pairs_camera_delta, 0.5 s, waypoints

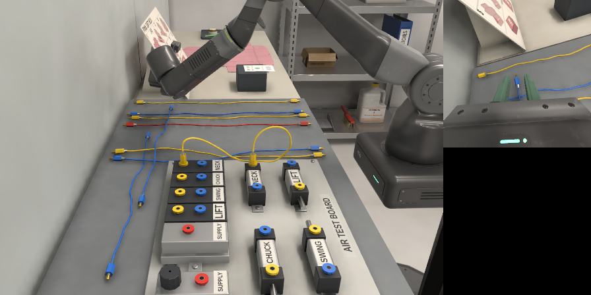R -156 -182 1295, -2 18 98, 98 17 -1, 27. Base. Camera 524, 0 -88 -47

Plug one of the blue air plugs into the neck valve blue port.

position x=-11 y=+19 z=+39 rotation rx=+3.1 ry=-1.7 rz=-10.7 | base forward=+0 left=+0 turn_left=+0.0
